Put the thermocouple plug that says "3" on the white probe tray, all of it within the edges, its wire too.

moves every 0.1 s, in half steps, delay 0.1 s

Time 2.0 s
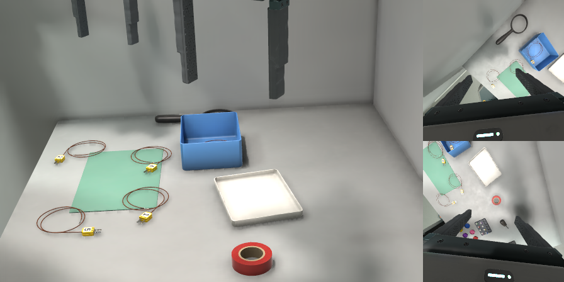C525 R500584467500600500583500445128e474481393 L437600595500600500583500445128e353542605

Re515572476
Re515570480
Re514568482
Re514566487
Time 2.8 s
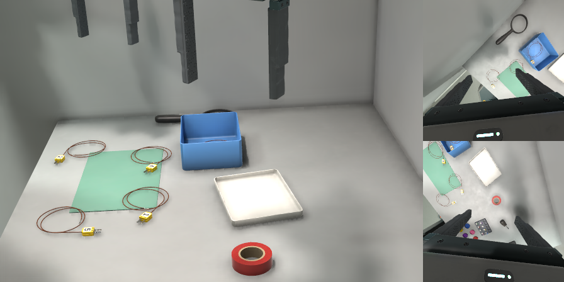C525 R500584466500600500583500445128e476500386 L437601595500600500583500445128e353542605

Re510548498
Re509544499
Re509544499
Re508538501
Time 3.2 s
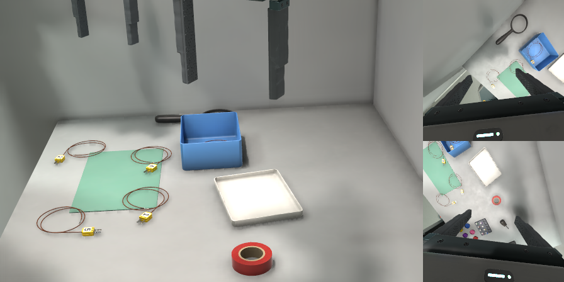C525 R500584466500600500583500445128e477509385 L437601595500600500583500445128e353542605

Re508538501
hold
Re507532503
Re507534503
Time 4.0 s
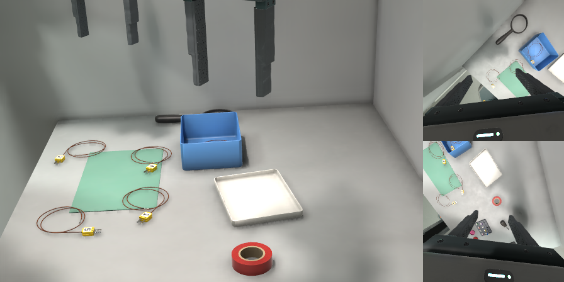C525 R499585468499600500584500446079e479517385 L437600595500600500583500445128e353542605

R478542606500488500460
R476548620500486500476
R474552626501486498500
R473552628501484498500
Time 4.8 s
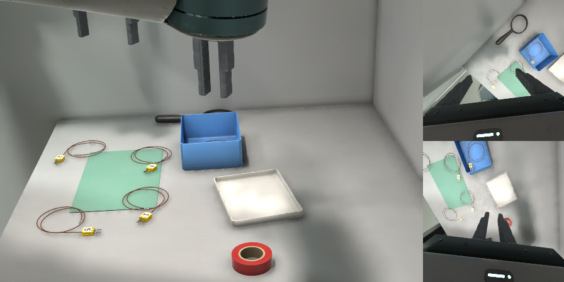C525 R493601506500600499591500459026e496538419 L437600595500600500583500445128e353541605

R474552630501484498500
R473552628503484499500
R473552628503484499500e499542628
R473552628503484499500e493538628
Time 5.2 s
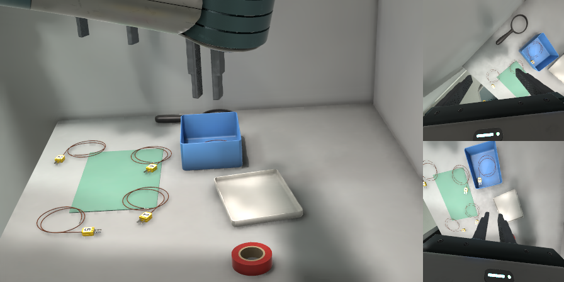C525 R489610527500600499595500467026e498548440 L437600595500600500583500445128e353542605

R475554629501484498500e487536632
R474558626501484498500
R476562622501484498500
R475566618503484499500
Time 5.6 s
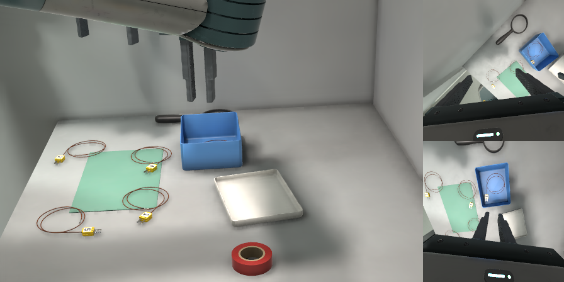C525 R486619547500600499597500476026e497554461 L437601595500600500583500445128e353542605

R479570604503484499500
R484566578503486499500
R490556548
R494534524
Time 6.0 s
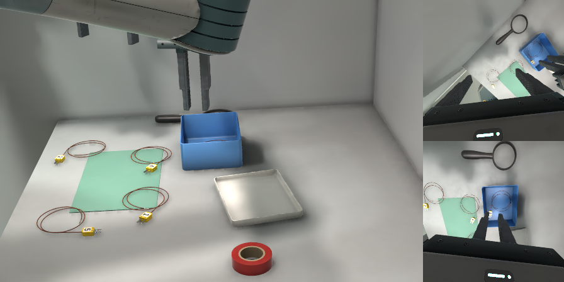C525 R483630563499600499599501484026e492560478 L437600595500600500583500445128e353542605

hold
hold
hold
hold
hold
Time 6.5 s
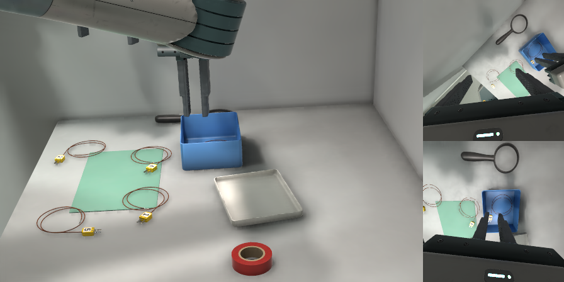C525 R482634565500600500599500486026e490562480 L437600595500600500583500445128e353542605

hold
R496496498
hold
R494496498
R496496498
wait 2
R491514490500500504485
R486534481501502509500
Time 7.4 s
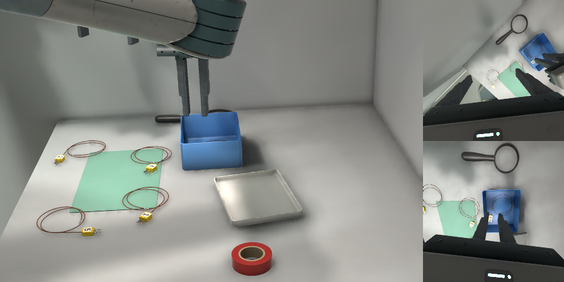C525 R482633565500600500599500485026e490562480 L437600595500600500583500445128e353542605

R485558478501502509500
R490570487
R493578495
R496578498
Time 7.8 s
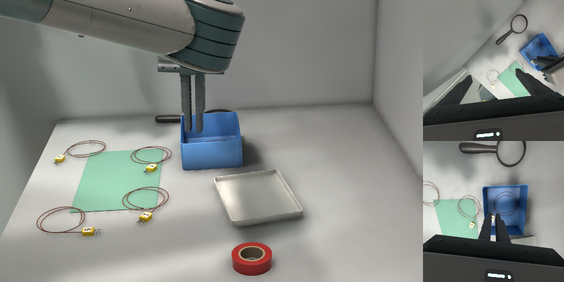C525 R481643563495600500599505485011e489566478 L437600595500600500583500445128e353542605

R496566498500500500500
R498548499
R496528498
hold
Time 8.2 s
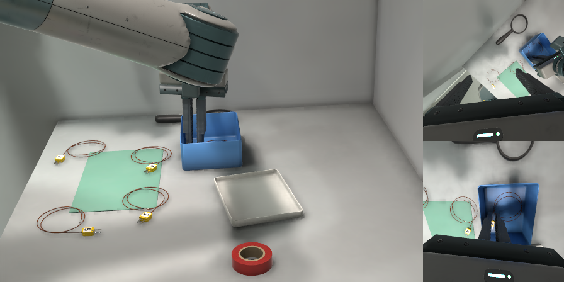C525 R480653563495600500599505485011e487571478 L437600595500600500583500445128e353542605

hold
hold
hold
R498498499500500500489
hold
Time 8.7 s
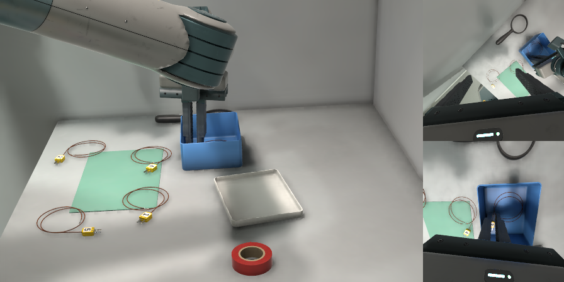C525 R480654563495600501599505485010e486572478 L437600595500600500583500445128e353542605

hold
hold
R498486499
R498466499e507480505
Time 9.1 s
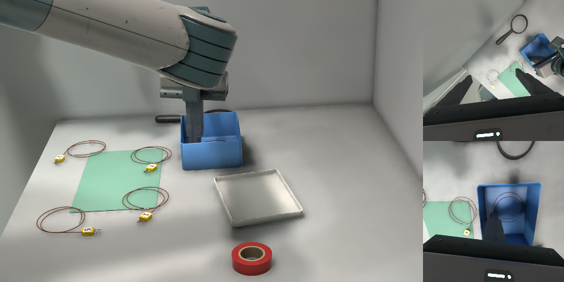C525 R480654563495600500599505485000e486572478 L437600595500600500583500445128e353542605

R498436499501500498500
R497402501499500497500
R496380498500500496500
R498364499
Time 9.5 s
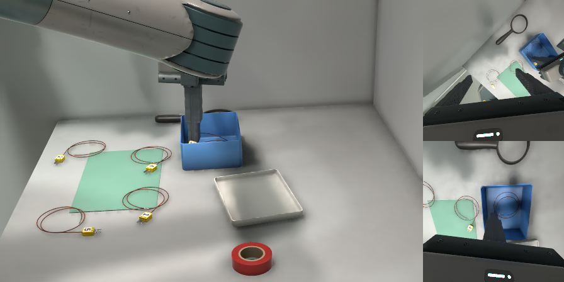C525 R480644563496600501599504485000e488568478 L437600595500600500583500445128e353541605

R497360497500500496500
R496356498497500497500
R507366483497496497500
R526384461497492497500e525438478
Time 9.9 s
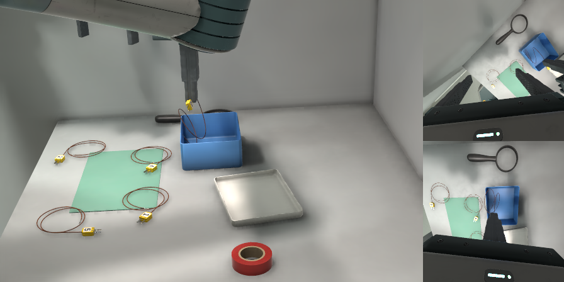C525 R481622563498600501599502485000e492559477 L437600595500600500583500445128e353541605

R547418431499486497500
R564454408499482497500
R573482392500478500500
R577498387500478500500
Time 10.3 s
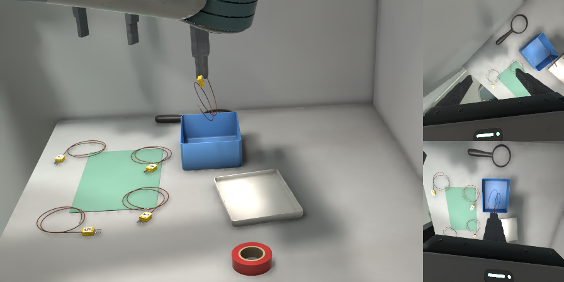C525 R488609552500600500600500492000e496550470 L437600595500600500583500445128e353542605

R580504386499476502500
R580504386500476500500
R580506386498476499500
R580510384498476499500
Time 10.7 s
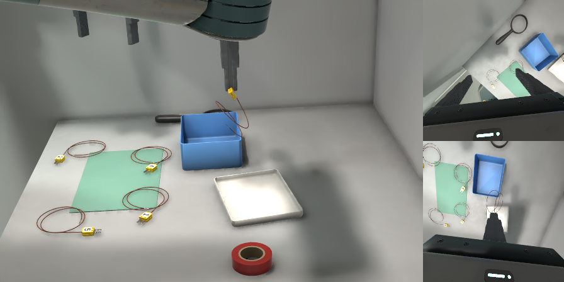C525 R502610534500600500600500506000e499547451 L437600595500600500583500445128e353542605

R575526393498476499500
R566550402500476500500
R549566427500478500500
R531570454501482498500
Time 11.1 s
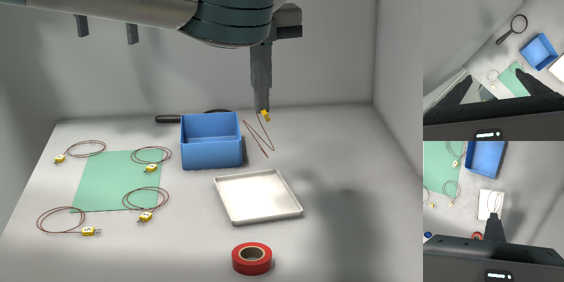C525 R515617516499600500598501521000e498545432 L437600595500600500583500445128e353542605

R514556478501488498500e497510492
R503534493
hold
hold
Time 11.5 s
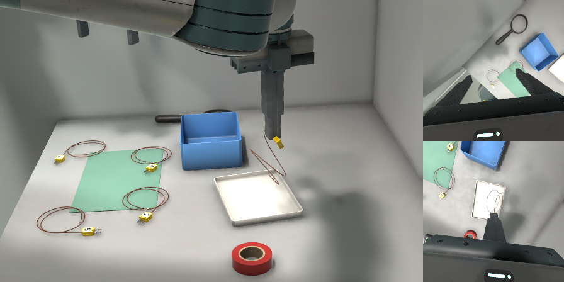C525 R517625513499600500597500526000e497546430 L437601595500600500583500445128e353542605

hold
R496498498
hold
R496504498
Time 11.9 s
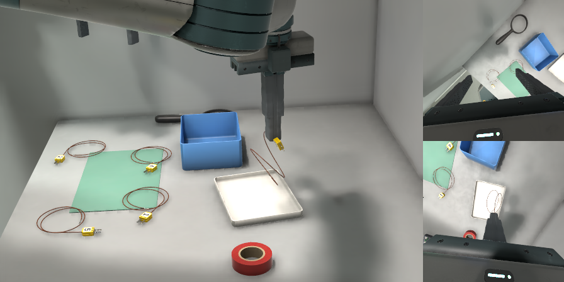C525 R517625513500600500597500526000e497546430 L437600595500600500583500445128e353542605

R498520499
R493540497
R478558495
R459566489
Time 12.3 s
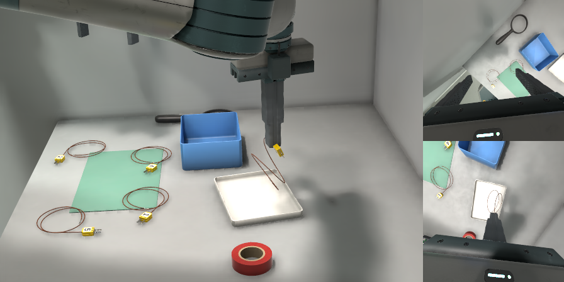C525 R517629513500600500597500526000e497547431 L437600595500600500583500445128e353542605

R441566485
R434562482499498497500
R430560481
R438562482
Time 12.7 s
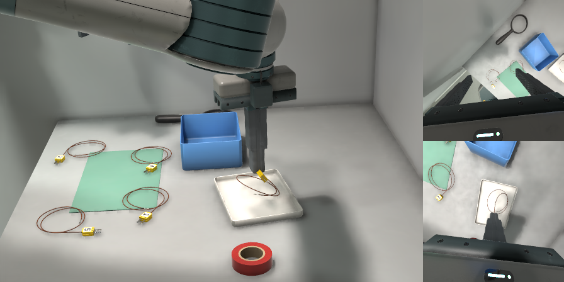C525 R508640510500600500597500526000e496551429 L437600595500600500583500445128e353542605

R455564487
R471560492
R485550496
R492536499
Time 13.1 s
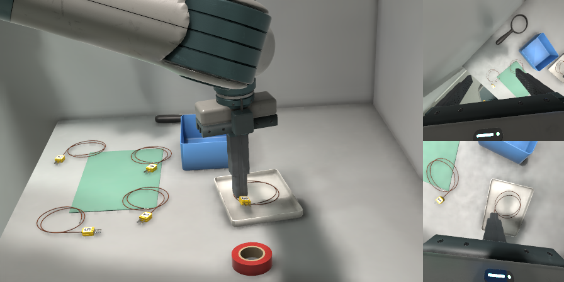C525 R501650509501600499596499527000e495555428 L437600595500600500583500445128e353542605

hold
hold
hold
hold
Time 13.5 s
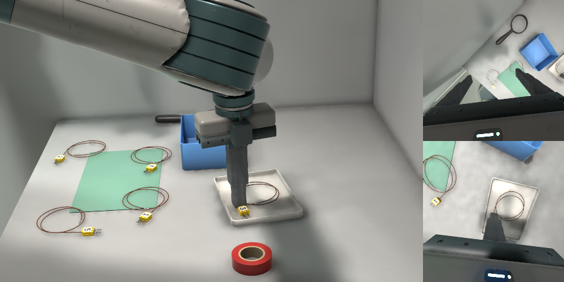C525 R501654508501600499596500526000e494557429 L437600595500600500583500445128e353542605

R498498499500500500510
hold
hold
hold
R497490501
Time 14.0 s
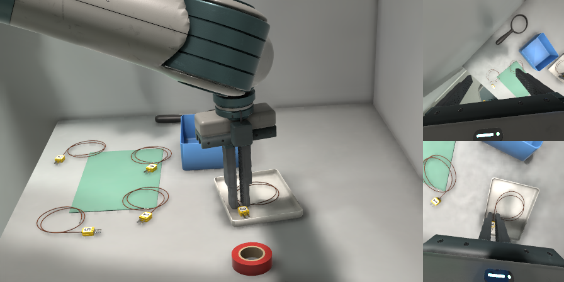C525 R501654508500600499596500526010e494557429 L437600595500600500583500445128e353542605

R497476501
R498452499
R498424499
R499400497e509456489
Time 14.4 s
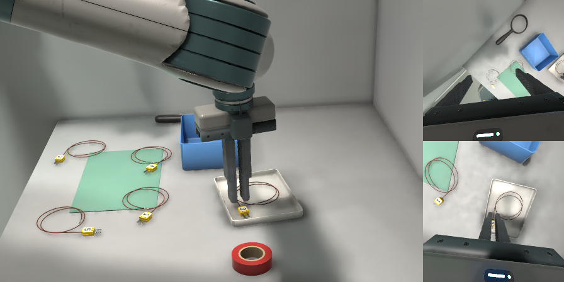C525 R501650509501600500596500527010e495556429 L437600595500600500583500445128e353542605

R496382498
R496382498
R496400498
R496426498
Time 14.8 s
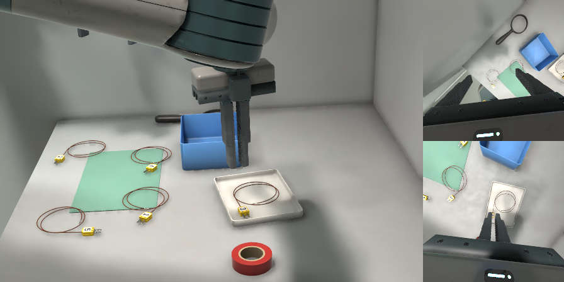C525 R501630508501600500596499526010e496547425 L437600595500600500583500445128e353542605

R498456499
hold
hold
hold
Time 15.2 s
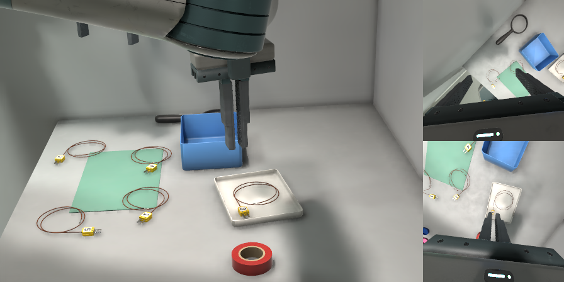C525 R501625508501600499596500526010e496545425 L437600595500600500583500445128e353542605

hold
hold
hold
hold
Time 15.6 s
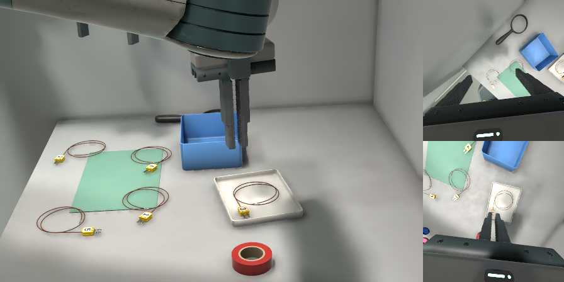C525 R501625508500600499596500526010e496545425 L437600595500600500583500445128e353542605

hold
hold
hold
hold
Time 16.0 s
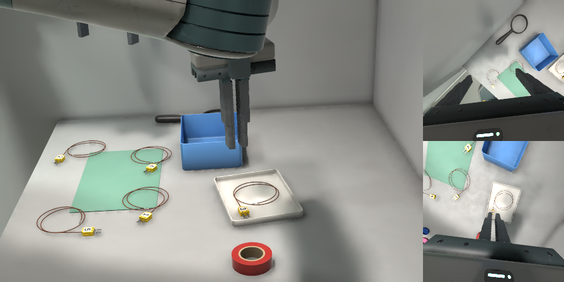C525 R501625508500600499596500526010e496545425 L437600595500600500583500445128e353542605

done
